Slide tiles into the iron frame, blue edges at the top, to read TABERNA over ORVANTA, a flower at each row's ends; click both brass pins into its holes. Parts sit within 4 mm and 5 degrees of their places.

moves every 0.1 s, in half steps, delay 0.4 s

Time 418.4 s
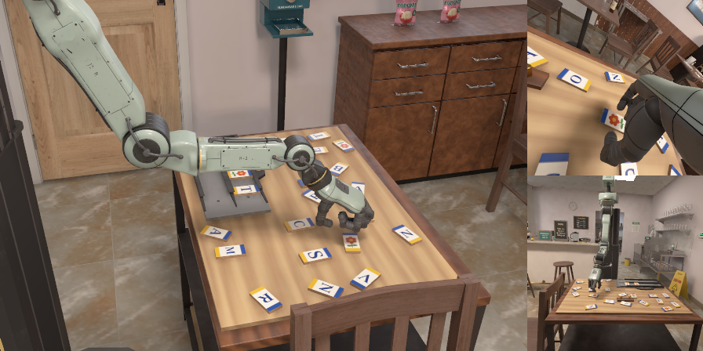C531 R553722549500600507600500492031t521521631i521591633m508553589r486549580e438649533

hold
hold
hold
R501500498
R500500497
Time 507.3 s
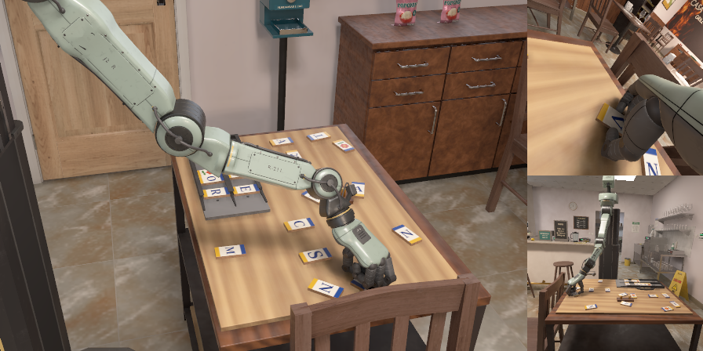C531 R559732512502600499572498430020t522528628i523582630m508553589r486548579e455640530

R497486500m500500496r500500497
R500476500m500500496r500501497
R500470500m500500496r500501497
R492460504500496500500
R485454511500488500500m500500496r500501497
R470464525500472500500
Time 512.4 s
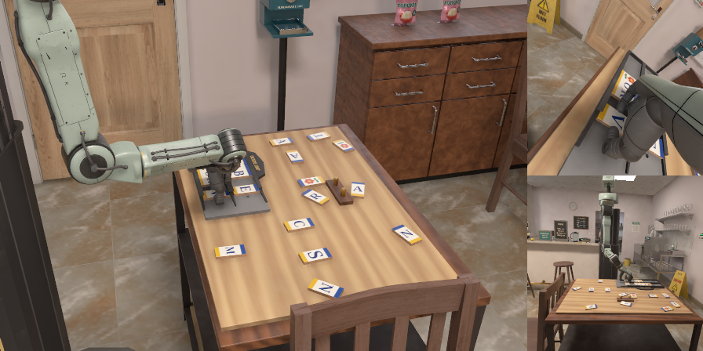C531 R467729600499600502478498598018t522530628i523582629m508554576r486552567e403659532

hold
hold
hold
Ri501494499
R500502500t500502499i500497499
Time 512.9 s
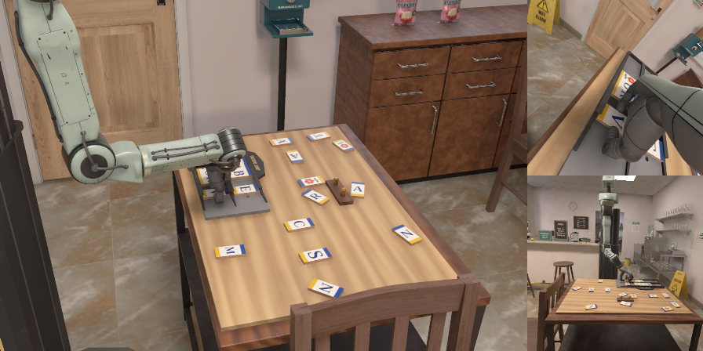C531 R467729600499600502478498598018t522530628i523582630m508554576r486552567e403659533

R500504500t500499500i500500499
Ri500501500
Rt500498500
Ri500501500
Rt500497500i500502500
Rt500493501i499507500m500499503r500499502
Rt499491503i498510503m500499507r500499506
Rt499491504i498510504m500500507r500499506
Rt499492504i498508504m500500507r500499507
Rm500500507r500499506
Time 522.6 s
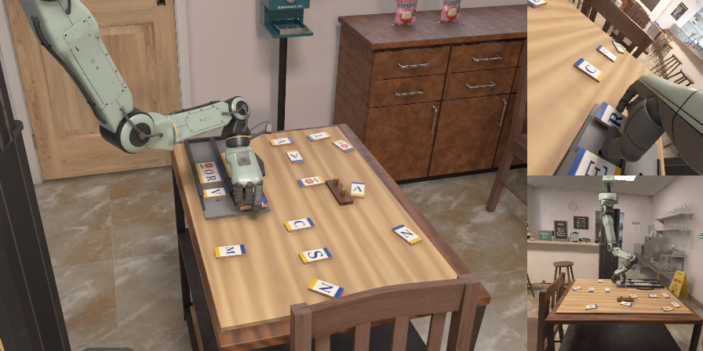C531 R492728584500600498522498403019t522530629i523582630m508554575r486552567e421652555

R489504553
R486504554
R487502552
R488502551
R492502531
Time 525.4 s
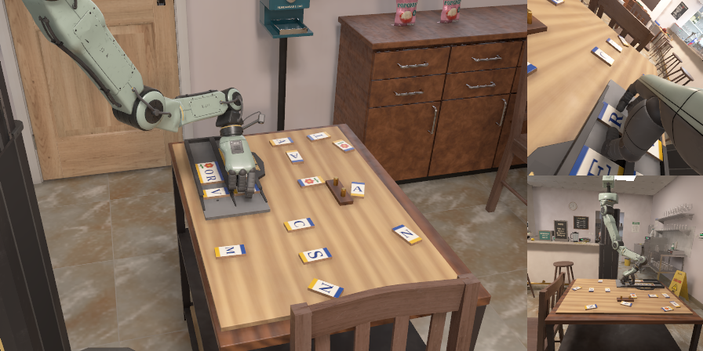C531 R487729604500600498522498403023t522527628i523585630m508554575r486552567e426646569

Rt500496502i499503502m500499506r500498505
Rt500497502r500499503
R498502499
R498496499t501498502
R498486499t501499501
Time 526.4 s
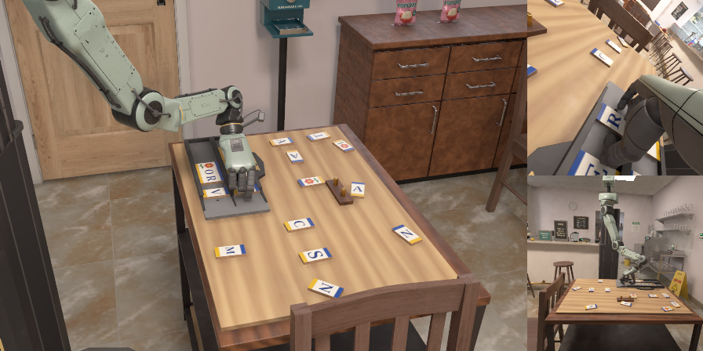C531 R487726604500600498522498403036t522518632i521593634m508552589r486549580e425647568

R598454453499452502500
R608456450497446500500
R612456448497444500500
R610456446498444499500
R609456448498444499500
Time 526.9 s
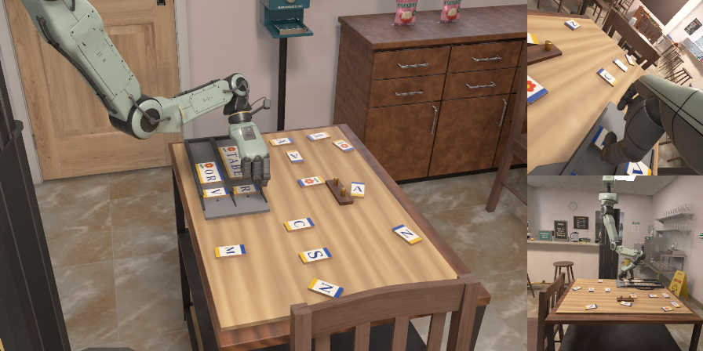C531 R501714598499600498545499411032t521521631i521591633m508552589r486549580e426649560

R608456450498444499500
R610456451498446499500
R607458451498446499500
R606458453500446497500
R604458452500448497500
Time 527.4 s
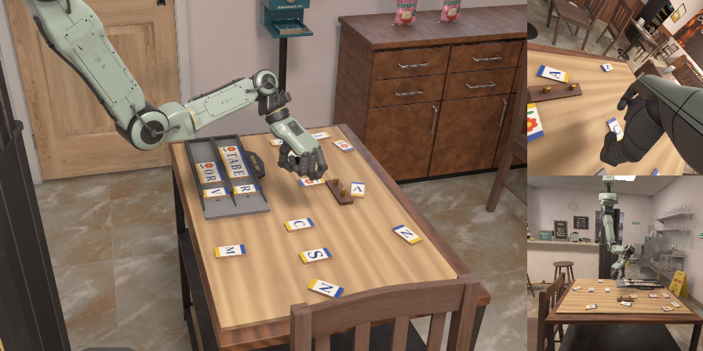C531 R528703585498600496581499441031t522521631i521591633m508552589r486549580e431650553

R603458453500450497500
R602460455500450497500
R599460455500450497500
R591462460500454497500
R576468466501462498500
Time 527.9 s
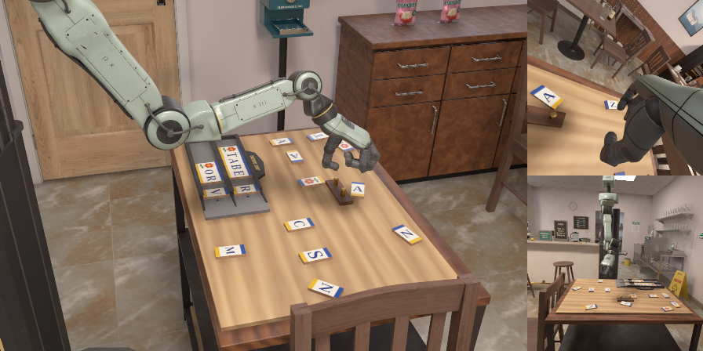C531 R560690570501600493600499494031t522521631i521591633m508552589r486549580e450642544

R563472471501468498500
R556476477501472498500
R548480481501478498500
R536484484501484498500
R519492491501490498500
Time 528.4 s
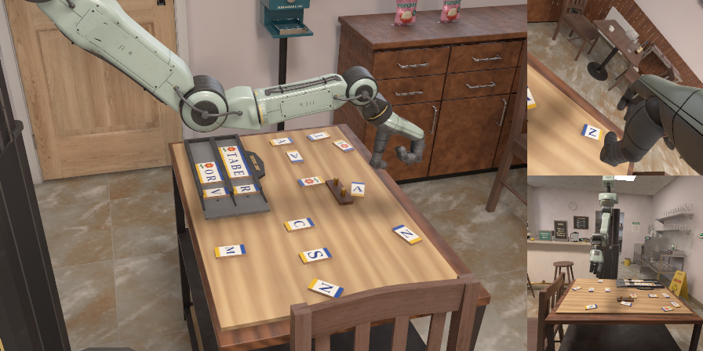C531 R583681559504600493594499533031t522521631i521591633m508552589r486549580e468628538

hold
hold
hold
hold
hold
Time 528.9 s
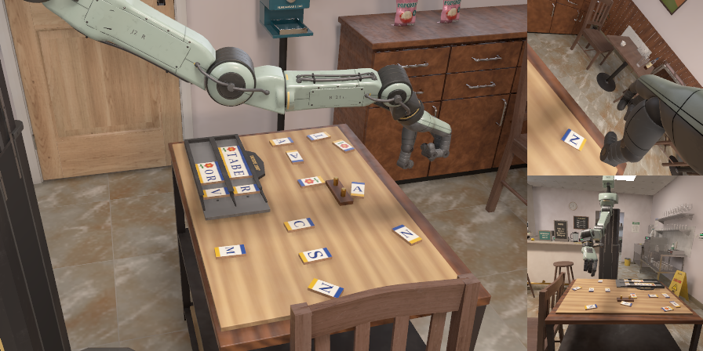C531 R594677554506600494586498551031t522521631i521591633m508552589r486549580e481612533

R500502500
R500510500e499512502
R500524500e499526502
R500536500e499538502
R500544500e499542502
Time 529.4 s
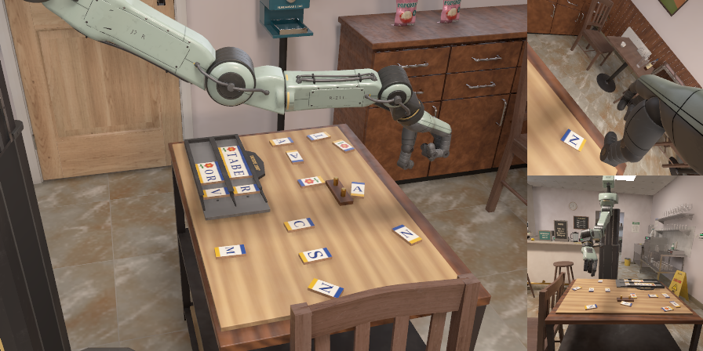C531 R594677554506600494586498550031t522521631i521591633m508552589r486549580e481613533

R500550500e502540501
R500550500e502538501
R500542500e500540500
R500538500e499542502
R500540500e499542502
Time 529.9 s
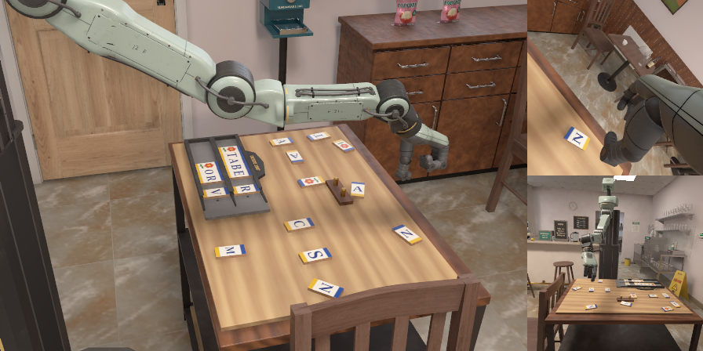C531 R594688554506600494586498550031t522521631i521591633m508552589r486549580e481622533

R500542500e499542502
R500542500e499542502
R500540500e499542502
R500540500e499542502
R500542500e499542502
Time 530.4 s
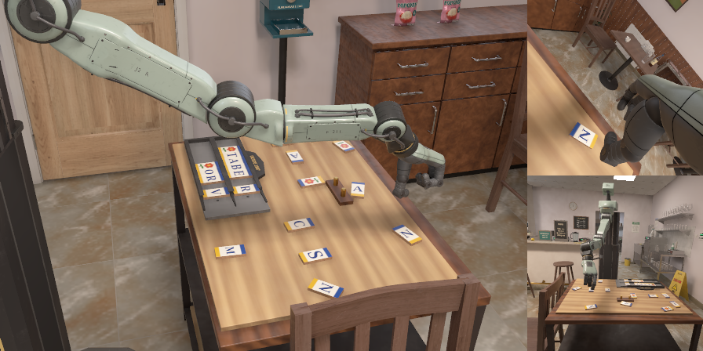C531 R594698554506600494586498550031t522521631i521591633m508552589r486549580e481631534

R500542500e499542502
R500540500e499542502
R500540500e499542502
R500540500e499542502
R500536500e499544502
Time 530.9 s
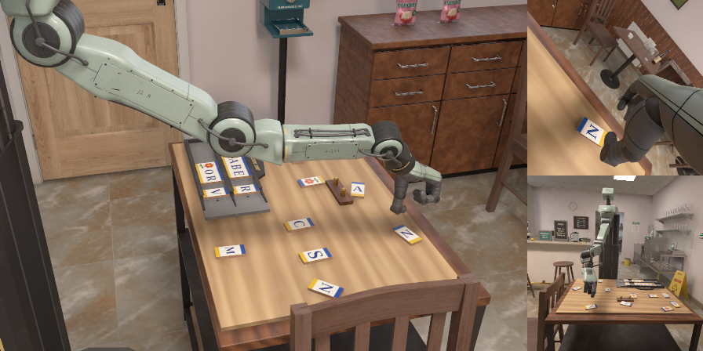C531 R594711554506600494586498550031t522521631i521591633m508552589r486549580e481645534

R500524500e497542500
R500514500
R500504500
hold
hold
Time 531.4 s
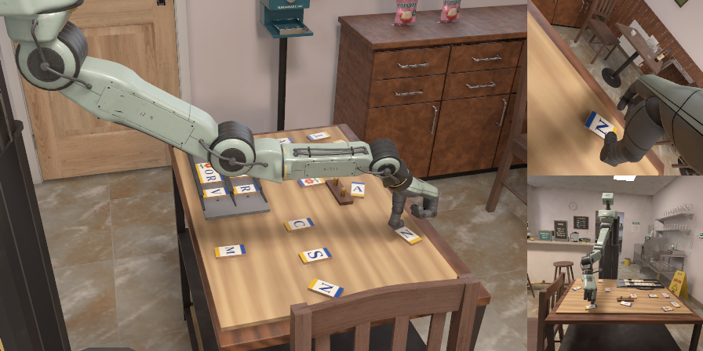C531 R594721554506600494586498550031t522521631i521591633m508552589r486549580e481657534

hold
R498522499
R497542498498502499500
R497546498
R499538502
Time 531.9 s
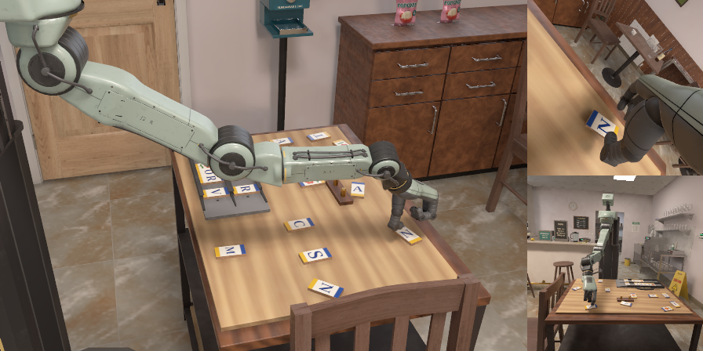C531 R594722554506600494586498550031t522521631i521591633m508552589r486549580e481657534

R500526500
R500518500
R498514499
hold
Rt500500501
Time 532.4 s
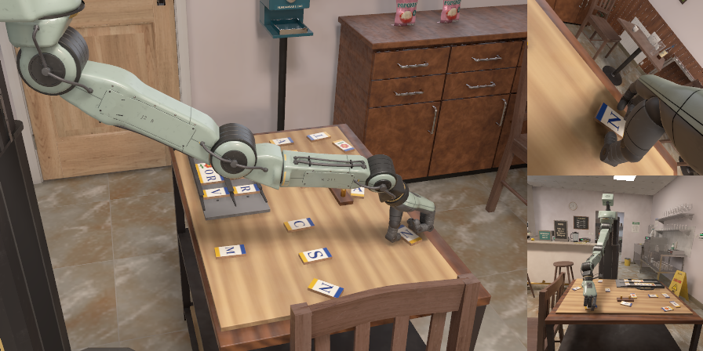C531 R594731554507600493587498550031t522521631i521591632m508552589r486549580e482656534

hold
Rt500502499i500499499
Rt501505499i501495499
hold
hold
R496510499i500495500
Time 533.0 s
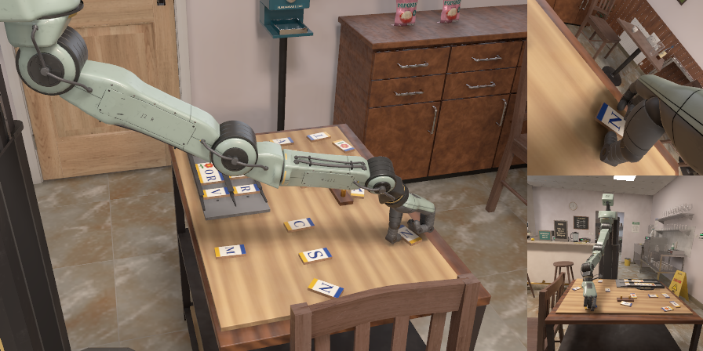C531 R594731554507600494587497550031t522522630i521591632m508552589r486549580e483655534

Ri500495500
Rt500503500i500495500
Rt500504500i500495500
Rt500504500i500495500
Rt501500500i500499500
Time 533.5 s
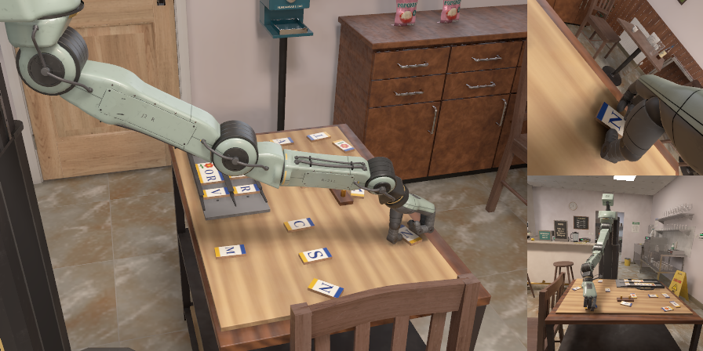C531 R594732554507600493587497549023t522526629i522585630m508552589r486549580e483655534

Rt501503499i501497499m500500498r500500498
Rt501505498i501495498m500500496r500500496
Rt501506498i501494498
R497498500t501506499i501492498m500500496r500500496
R497486500m500500496r500500497
R500476500m500500496r500500497
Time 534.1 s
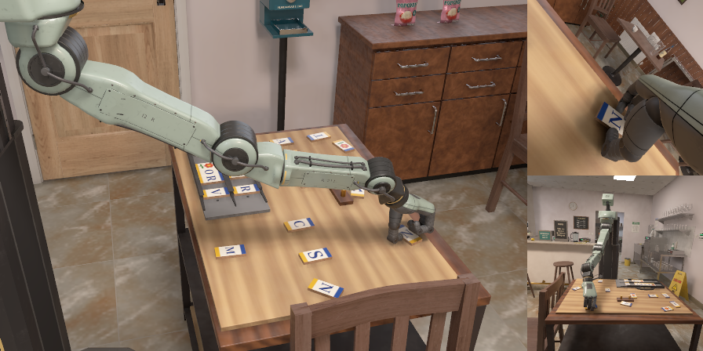C531 R594732554507600493587497549019t522528628i523581630m508552588r486549579e483655534

R497470500t500506498m500500496r500501497
R490464503500504500500
R482460504500510500500m500500496r500501497
R471466509500514500500
R459480512500522500500m500501497r500501497
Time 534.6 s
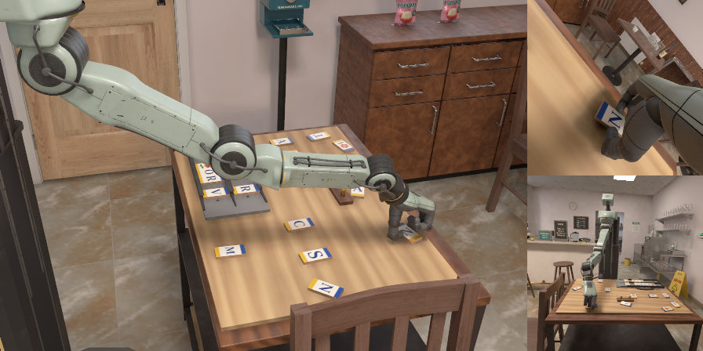C531 R593729554507600493587498550018t523529629i523581630m508552582r486549573e481658534

R449490515499526502500
R445494515499528502500
R436496518502536501500
R419500523502544501500
R408500528499548502500
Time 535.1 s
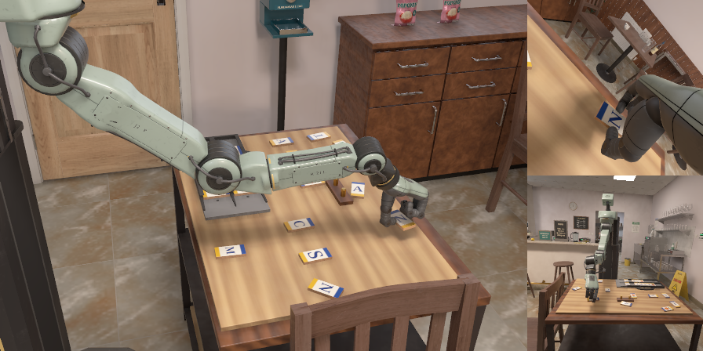C531 R586720556506600492593497537018t523529629i523581630m508553577r486550569e469672537

R400500529499552502500
R403502529499552502500
R428502522499540502500
R456502513498524503500
R481502506498510503500
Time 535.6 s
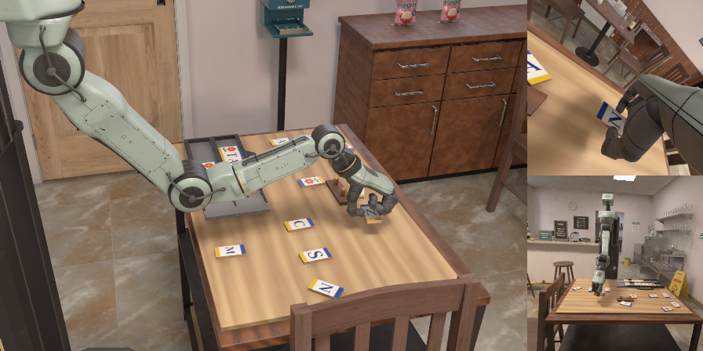C531 R564719562503600492600497499019t523530629i523581630m508554576r486551568e449687543

R496502502
hold
hold
hold
hold
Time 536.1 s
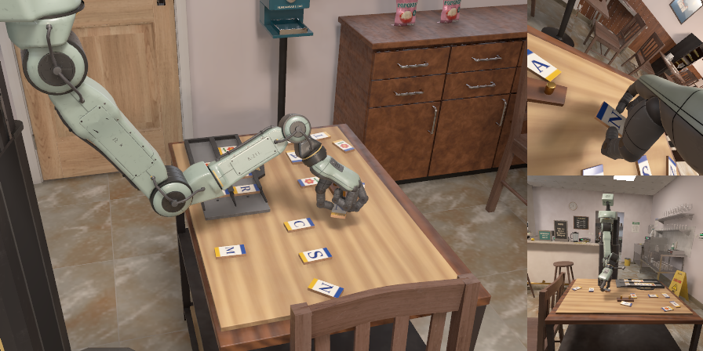C531 R550720566501600491596497473019t523530629i523581630m508553576r486551568e443691547

hold
R500500500
Re498492499
Re496484499
Re494480498
R498502499e494480498
Re492476497
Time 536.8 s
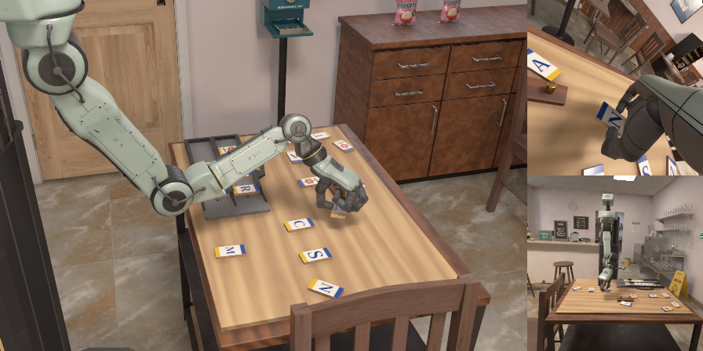C531 R550720566500600490596497473019t523530629i523581630m508553576r486551568e443690547

R500502500e492472497
Re492470497
Rt499506497m500501499r500501499e492468497
Re492464497
Re494462498
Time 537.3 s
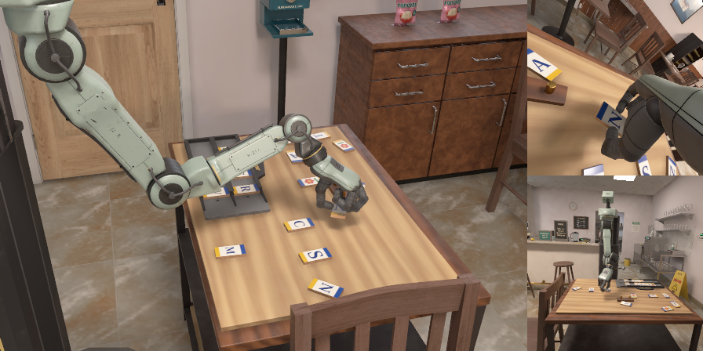C531 R550720566500600490596497473019t523530629i523581630m508554576r486551568e441683546

Re494462498
Re496462499
Re496462499
Re497462498
Re498462499
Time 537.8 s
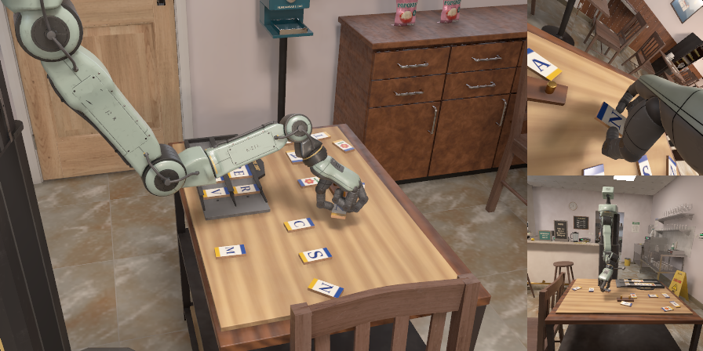C531 R550720566500600490596497473019t522530629i523581631m508554575r486552567e440673545

Re498462499
Re500460500
R500498500e500460500
Re502466501
Re502472501
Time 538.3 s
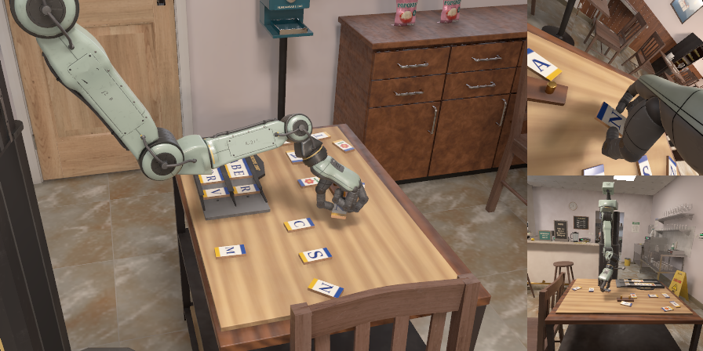C531 R550720566500600490596497473019t522530629i523581631m508554575r486552567e439662545

Re502478501
Re500482500
R498498499
hold
R500498500
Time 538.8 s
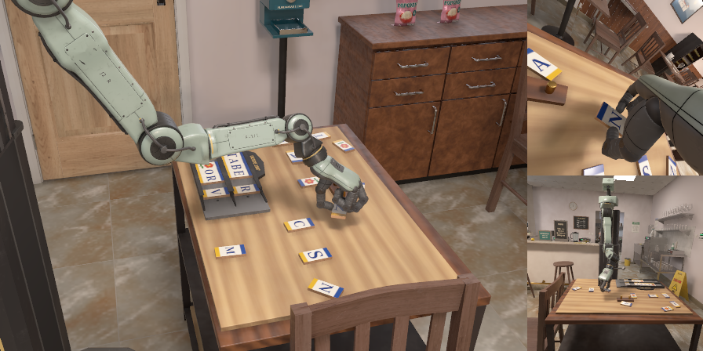C531 R550720566500600490596497473019t522530629i523581631m508554575r486552567e439655545

hold
hold
R497498500500502500500
R484496506500510500500
R466498510500520500500
R434498519500534500500
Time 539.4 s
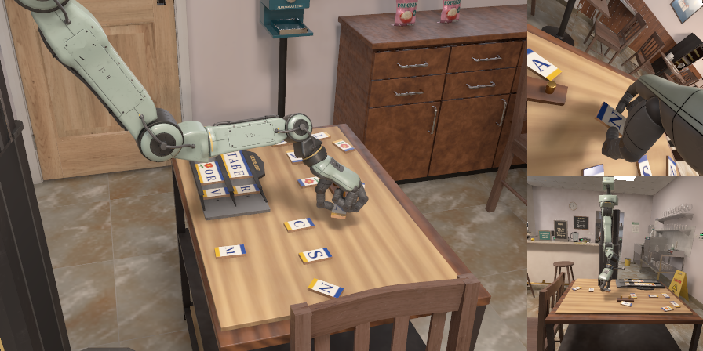C531 R550720566500600490596497473019t522530629i523581631m508554575r486552567e439652545

R407498527500548500500
R391498532500558500500
R387498534500562503500
R384500535500562503500
R387502534499562504500
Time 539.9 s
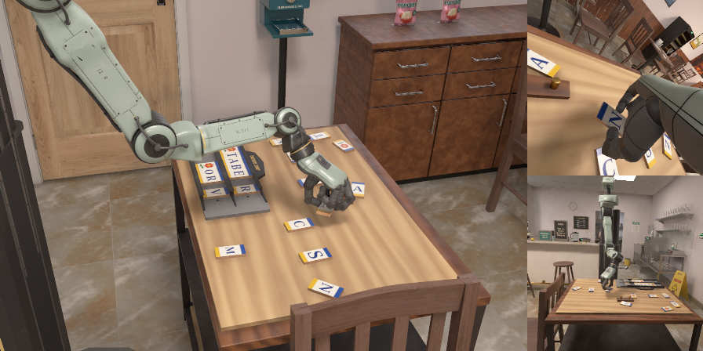C531 R536719570498600491586497449019t522530629i523581631m508554575r486552567e432655548

R389508534499560504500
R398512532499556504500
R422516523499542504500
R449514515500526503500
R475508507500514503500
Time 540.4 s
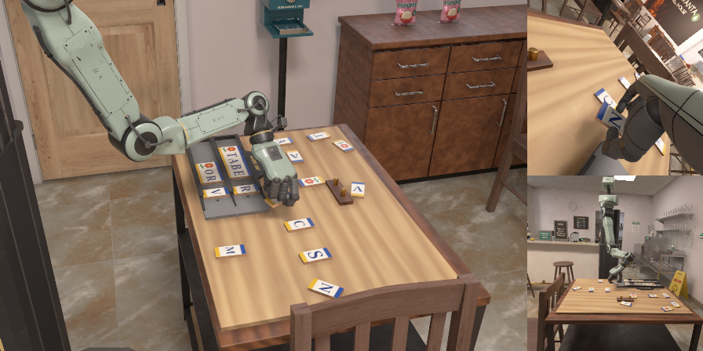C531 R505720580495600495544497410019t522530629i523581631m508554575r486552567e425656553

hold
hold
R499514502500500503500
R498526503500502503500
R499524504
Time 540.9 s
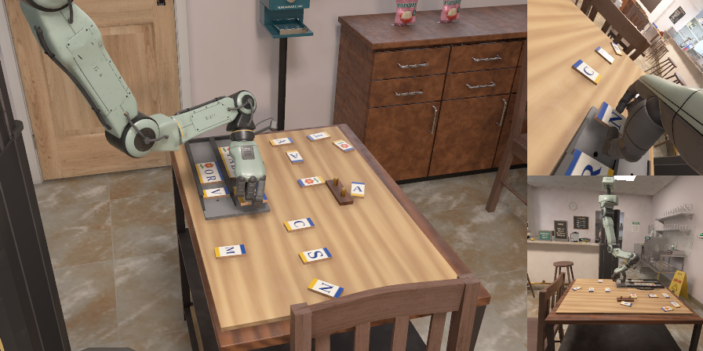C531 R492723583493600496522497402019t522530629i523581631m508554575r486552567e424656556

R498516506
R496510512
R493506520
R493504534
R489506546
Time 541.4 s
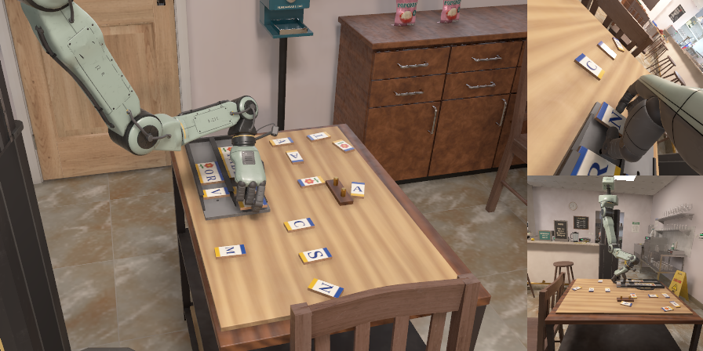C531 R492728584491600496521498402019t522530629i523581631m508554575r486552567e425655557

R487506552
R487504555
R487504555
R487504549
R492504531
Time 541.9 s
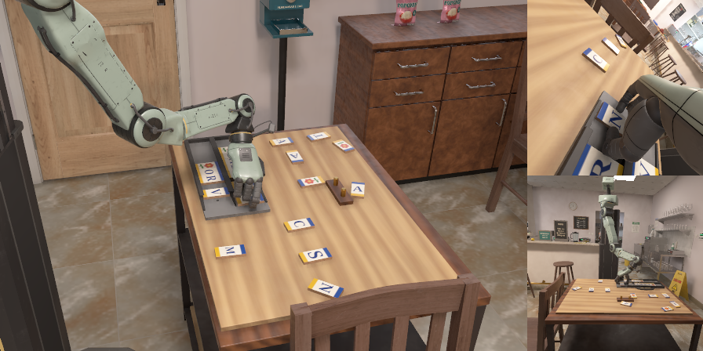C531 R490729593491600496521498402019t522530629i523581630m508554575r486552567e427653562

hold
hold
R500500500500500500500
hold
hold
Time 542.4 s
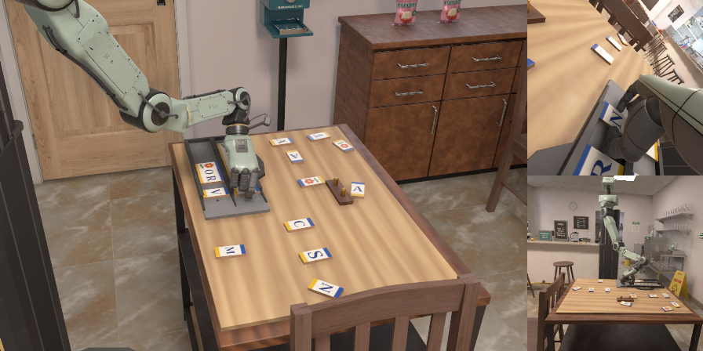C531 R487729604491600495521497402019t522531628i523583630m508554575r486552567e430648571

hold
hold
Rt500504498
R499502502t500502499i500496499
R499502504t500501500i500500501
